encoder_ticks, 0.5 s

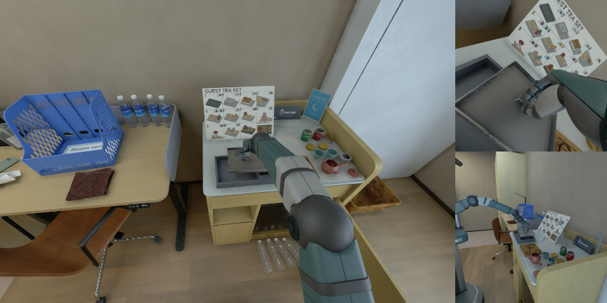R joints -66 53 60 28 0, 348 711 78, 1 1 -100, 41 91 1, 9, tips 15 34 124, 23 58 125, 6 57 126. Torso joints 630. Base. Head 60 45. Camera -20 269 694, 36 61 -71, 87 -50 1
1294,2651,2736,2369,2051,9,15,34,124,23,58,125,6,57,126,630,0,0,2048,2732,2556

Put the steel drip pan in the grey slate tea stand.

1294,2656,2727,2376,2048,0,16,51,118,22,51,123,6,49,122,630,-46,0,2046,2730,2556
